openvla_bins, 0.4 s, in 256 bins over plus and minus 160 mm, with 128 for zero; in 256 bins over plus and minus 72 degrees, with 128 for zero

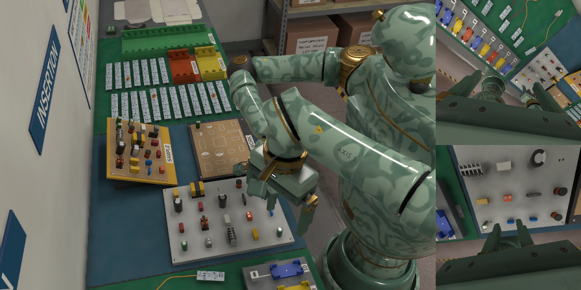R 137 153 1098, 1 73 68, -30 -64 70, 33. L 106 114 720, 0 74 68, -66 -51 55, 110. Base. Camera 931, -1 -74 -68

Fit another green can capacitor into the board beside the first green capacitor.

149 164 106 129 127 128 77 128 128 128 128 128 128 255 128 128 128
